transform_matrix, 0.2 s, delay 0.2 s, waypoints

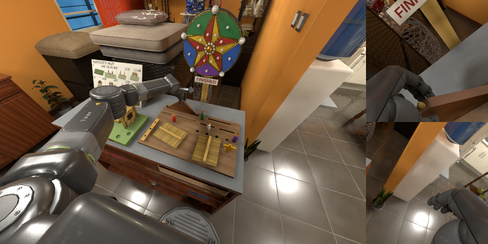R 383 -398 461, 0 0 -100, 98 -17 0, 96, tips 15 -12 123, 21 106 124, 4 106 125, -13 107 122, -28 104 102. L 691 260 97, 3 0 -100, -100 2 -3, 20, tips 15 -30 125, 24 -64 126, 6 -65 125, -10 -40 66, -22 -39 60. Base. Head 20 46. Camera 75 26 607, 64 24 -73, 34 -94 -1
right matrix: 0.174 0.985 0.002 0.383 0.985 -0.174 0.000 -0.398 0.000 0.002 -1.000 0.461; gripper: 0.096; thumb: 0.015 -0.012 0.123; index: 0.021 0.106 0.124; middle: 0.004 0.106 0.125; ring: -0.013 0.107 0.122; little: -0.028 0.104 0.102
left matrix: -0.023 -0.999 0.028 0.691 -1.000 0.023 0.000 0.260 -0.001 -0.028 -1.000 0.097; gripper: 0.020; thumb: 0.015 -0.030 0.125; index: 0.024 -0.064 0.126; middle: 0.006 -0.065 0.125; ring: -0.010 -0.040 0.066; little: -0.022 -0.039 0.060
base: 0.000 0.000 0.000
head: 0.349 0.804

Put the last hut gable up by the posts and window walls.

right matrix: 0.174 0.985 0.003 0.383 0.985 -0.174 0.000 -0.398 0.000 0.003 -1.000 0.460
left matrix: -0.023 -1.000 0.020 0.691 -1.000 0.023 -0.003 0.260 0.003 -0.020 -1.000 0.097; gripper: 0.000; thumb: 0.015 -0.032 0.124; index: 0.024 -0.058 0.125; middle: 0.006 -0.056 0.125; ring: -0.010 -0.040 0.065; little: -0.021 -0.039 0.059
head: 0.348 0.803
